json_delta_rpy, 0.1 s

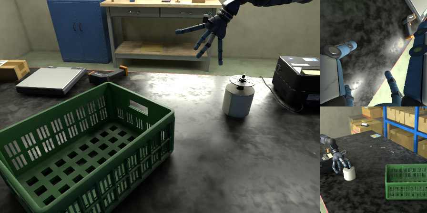R 89 -335 216, 11 -55 -83, -99 -7 -8, 102, tips 0 -63 147, 113 0 131, 0 56 147, -113 0 131. Base. Camera 980 -371 523, -82 -11 -56, -13 99 -1

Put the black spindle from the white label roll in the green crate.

{"arm": {"position": {"x": 5.8, "y": 10.3, "z": 4.2}, "rotation": {"roll": -0.5, "pitch": 1.4, "yaw": 4.8}, "grip": 0.57, "thumb": {"thumb_x": 0.0, "thumb_y": 2.3, "thumb_z": 0.0}, "middle": {"middle_x": 0.0, "middle_y": -3.2, "middle_z": 0.0}}}
